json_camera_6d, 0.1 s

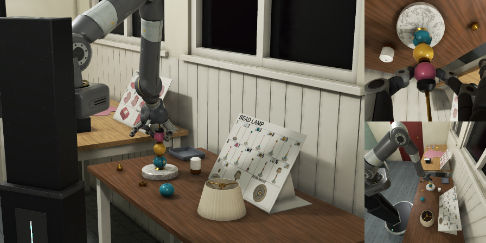R -94 57 2300, 12 70 70, -91 -20 36, 40, tips 0 -33 176, 30 112 167, 0 30 177, -30 108 170. Base. Camera 749, 0 -97 -23
{"arm": {"position": [-0.094, 0.057, 2.300], "rotation": [-0.392, 0.685, -0.615, -0.912, -0.201, 0.357], "gripper": 0.040, "thumb": [0.000, -0.033, 0.176], "index": [0.030, 0.112, 0.167], "middle": [0.000, 0.030, 0.177], "ring": [-0.030, 0.108, 0.170]}, "base": [0.000, 0.000, 0.000]}

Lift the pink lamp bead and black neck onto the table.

{"arm": {"position": [-0.094, 0.035, 2.295], "rotation": [-0.391, 0.685, -0.614, -0.912, -0.201, 0.357], "gripper": 0.025, "thumb": [0.000, -0.024, 0.173], "index": [0.030, 0.104, 0.172], "middle": [0.000, 0.016, 0.173], "ring": [-0.030, 0.110, 0.169]}, "base": [0.000, 0.000, 0.000]}
